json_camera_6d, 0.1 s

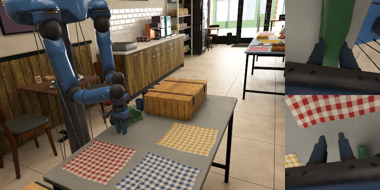R -109 193 1158, 7 94 34, -86 -11 49, 29. L -122 110 1364, 10 94 33, -86 -9 50, 34. Base. Camera 1451, -7 -94 -34
{"right": {"position": [-0.109, 0.193, 1.158], "rotation": [-0.500, 0.331, -0.800, -0.863, -0.114, 0.492], "gripper": 0.029}, "left": {"position": [-0.122, 0.110, 1.364], "rotation": [-0.494, 0.337, -0.802, -0.864, -0.085, 0.496], "gripper": 0.034}, "base": [0.000, 0.000, 0.000]}

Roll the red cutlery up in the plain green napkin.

{"right": {"position": [-0.110, 0.193, 1.158], "rotation": [-0.500, 0.331, -0.800, -0.863, -0.114, 0.492], "gripper": 0.029}, "left": {"position": [-0.136, 0.104, 1.371], "rotation": [-0.494, 0.336, -0.802, -0.863, -0.074, 0.500], "gripper": 0.027}, "base": [0.000, 0.000, 0.000]}
